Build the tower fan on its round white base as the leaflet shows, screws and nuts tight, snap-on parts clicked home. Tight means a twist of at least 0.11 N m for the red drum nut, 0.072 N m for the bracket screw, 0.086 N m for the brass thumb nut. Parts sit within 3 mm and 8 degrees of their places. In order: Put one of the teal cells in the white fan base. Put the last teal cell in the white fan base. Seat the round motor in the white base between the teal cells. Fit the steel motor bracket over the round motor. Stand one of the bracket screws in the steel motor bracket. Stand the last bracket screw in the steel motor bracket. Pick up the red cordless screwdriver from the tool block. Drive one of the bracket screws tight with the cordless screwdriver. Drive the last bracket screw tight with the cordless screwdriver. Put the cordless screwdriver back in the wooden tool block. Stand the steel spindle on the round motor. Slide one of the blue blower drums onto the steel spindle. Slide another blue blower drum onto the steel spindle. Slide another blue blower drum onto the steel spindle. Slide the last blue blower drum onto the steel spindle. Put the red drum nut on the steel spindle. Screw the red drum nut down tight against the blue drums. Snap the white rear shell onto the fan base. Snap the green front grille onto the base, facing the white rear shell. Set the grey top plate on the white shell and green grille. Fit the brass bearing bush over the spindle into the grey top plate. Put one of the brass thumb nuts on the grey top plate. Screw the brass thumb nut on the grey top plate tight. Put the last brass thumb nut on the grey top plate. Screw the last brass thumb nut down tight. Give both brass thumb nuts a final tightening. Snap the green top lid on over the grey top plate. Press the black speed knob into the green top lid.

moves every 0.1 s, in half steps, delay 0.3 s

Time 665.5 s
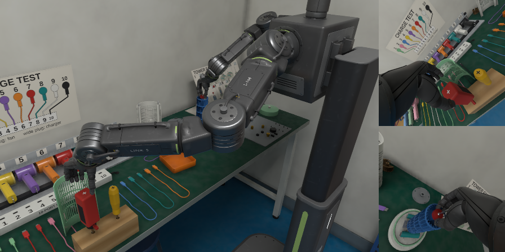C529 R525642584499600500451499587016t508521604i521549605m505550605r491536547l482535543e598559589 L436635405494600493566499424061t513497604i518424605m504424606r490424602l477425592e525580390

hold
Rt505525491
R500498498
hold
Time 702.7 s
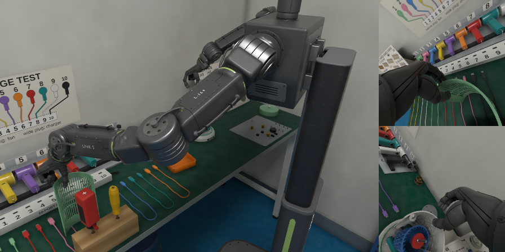C529 R512633587503600499409503542028t513519604i520559605m505560605r492534555l481534549e598554596 L408651424509600497593490463022t513478604i520443605m505444605r492466556l482467550e492587386

Lt500496500i500504500m500505500
Lt500496500i500504500m500505500
Lt500496500i500505500m500505500
Lt500496500i500505500m500505500
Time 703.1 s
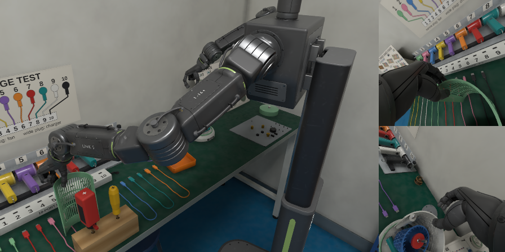C529 R512633587503600499409503542028t513519604i520559605m505560605r492534555l481534549e598554596 L408651424509600497593490463012t513473604i520448605m505449605r492466556l482467550e492587386

Lt500496500i500505500m500504500
Lt500498500i500505500m500500499
Lt501484494i498507497m499508496r500500499l500500499
Lt504470483i496513492m498515490r500500497l501500498
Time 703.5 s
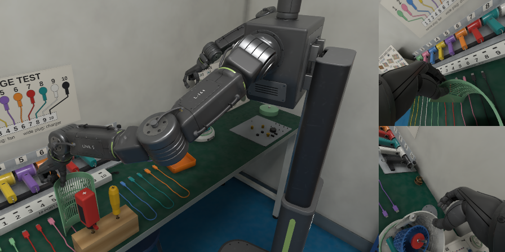C529 R512633587503600499409503542028t513519604i520559605m505560605r492534555l481534549e598554596 L408651424509600497593490463002t513469605i520453605m506455606r492466556l482467550e492587386

Lt507461472i495518488m498520486
Lt507463474i497519489m498519487l501500498
Lt504467478i499521489m498517489r500500498l501500498
Lt501474485i497517491m499513492r500500498
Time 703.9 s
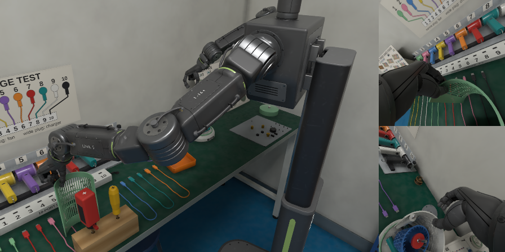C529 R512633587503600499409503542028t513519604i520559605m505560605r492534555l481534549e598554596 L408651424509600497593490463000t513466604i518456605m505457605r492466555l482467549e492587386

L502490500t500475486i496517492m499512493r500500498l500500498
L502474500r500500498l500500498
L502450500t500474486r500500498l500500498
L504426498
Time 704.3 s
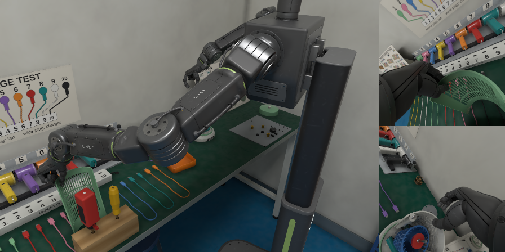C529 R512633587503600499409503542028t513519604i520559605m505560605r492534555l481534549e598554596 L408651424509600497593490463000t515464603i520454605m505458604r492466552l483467547e492587386

L504426498t500472484m499514492r500499498l500499498
L504448498t502468480i495517490m499516490
Lt503465476i495519489m498517488
L502488500t503464475i494520489m498518488r500499499l500499499
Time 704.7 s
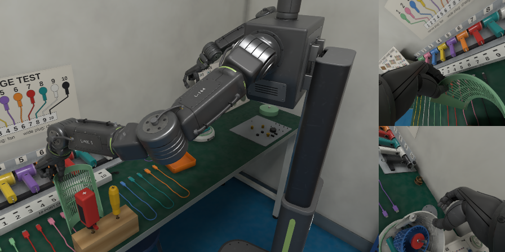C529 R512633587503600499409503542028t513519604i520559605m505560605r492534555l481534549e598554596 L408645424509600496593491463000t515465604i520456605m505458604r492467550l482467545e492584384

hold
Li495520488
R504490500 L507494507500504500500
R504450500 L528480538502524500500r499499499
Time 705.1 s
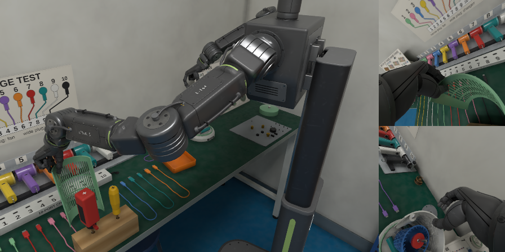C529 R512633587503600499409503542028t513519604i520559605m505560605r492534555l481534549e598554596 L408639424509600496593490463000t515465603i520456605m505458605r492466548l482466543e492582383

R502412500 L552464575502548502500
R504416498 L571450601504564502500
R504448498 L579446612504574502500
L583444617506576501500
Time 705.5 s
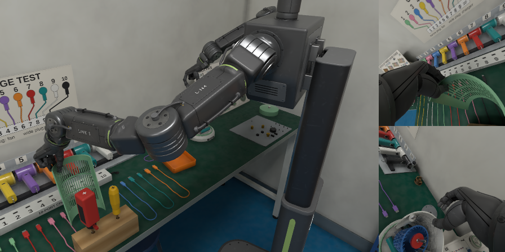C529 R512632587503600499409503542028t513519604i520559605m505560605r492534555l481534549e599554596 L409638425509600496592490462000t515465603i520456605m505458605r492465548l482465543e492581382

L582444620506578501500
L582442620506578501500
L583442618506578501500t502464476i495520489
L587442615506580501500
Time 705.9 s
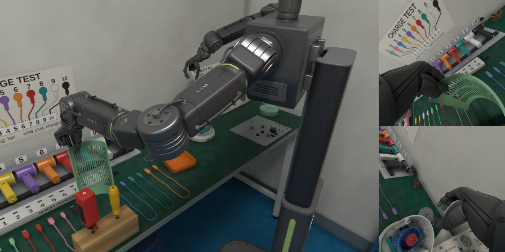C529 R512620587503600499409503542028t513519604i520559605m505560605r492534555l481534549e602550596 L420630443505600495570493429000t515465603i520456605m505458605r491464547l482465543e492580382

L592442608506580501500e468508549
L604442591506580501500e469490537
L614442574506578499500e471468523
L626442557506578499500e475456511
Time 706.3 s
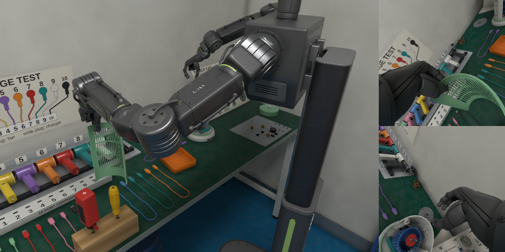C529 R512620587503600499409503542028t513519604i520559605m505560605r492534555l481534549e602550596 L431622460503600496539495408000t514465603i520456605m505458605r491464547l482465543e488582387

L634442546504578496500t501465475e475452511
L638444540505578495500e474454515
L640444539505578495500e471454527
L641444537505578495500e468454536
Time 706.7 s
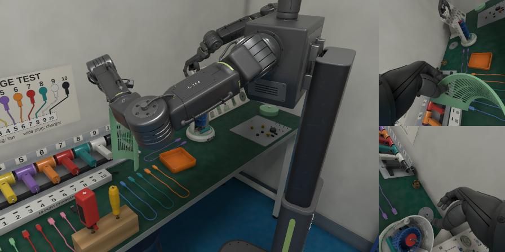C529 R512620587503600499409503542028t513519604i520559605m505560605r492534555l481534549e602550596 L450612476500600498491498400000t514465603i520456605m505458605r491464547l482465543e484579391

L641444537505578495500e464454548
L641444537505580495500e460450562
L633446536505576495500e461454572
L596460523502554496500e471462555
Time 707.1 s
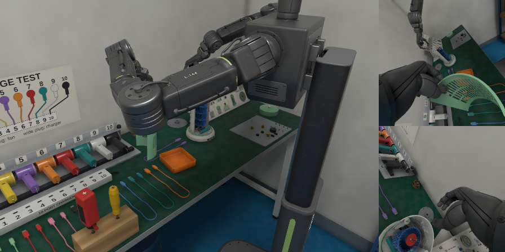C529 R512620587503600499409503542028t513519604i520559605m505560605r492534555l481534549e602550596 L472603482501600500450500413000t514465603i520456605m505458605r491464547l482465543e480571394

L555478513
L524490503500512498500
hold
Lt500465476
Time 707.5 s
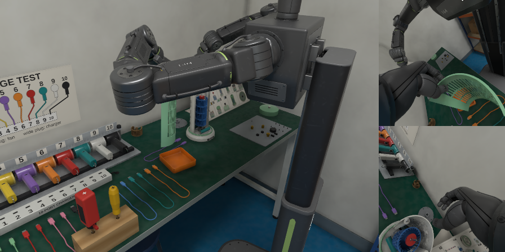C529 R512620587503600499409503542028t513519604i520559605m505560605r492534555l481534549e602550596 L493595488503600501420503440000t514465603i520456605m505458605r491464547l482465543e474564403

hold
hold
hold
B501499494
